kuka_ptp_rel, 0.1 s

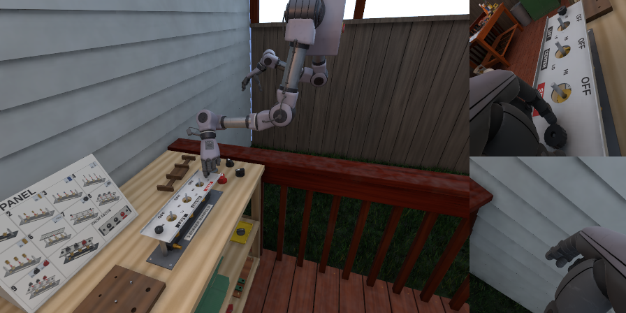R joints -13 21 129 14 -78 13, 399 -330 286, 0 0 -100, 100 0 0, 96, tips 15 -12 123, 26 105 124, 5 106 125, -16 106 122, -40 102 103. L joints 2 7 81 -26 -100 115, 356 427 128, 0 0 -100, 45 -89 0, 19, tips 15 -23 124, 23 -70 126, 5 -44 74, -11 -40 66, -27 -38 59. Torso joints 692. Base. Camera -87 1185 686, 33 -80 -49, -93 -36 -4

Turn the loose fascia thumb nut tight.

L: GRIP(15.5)
L: SET_thumb({thumb_x 0.1, thumb_y -2.0, thumb_z 0.1})
L: SET_index({index_x 0.5, index_y 5.1, index_z -1.0})
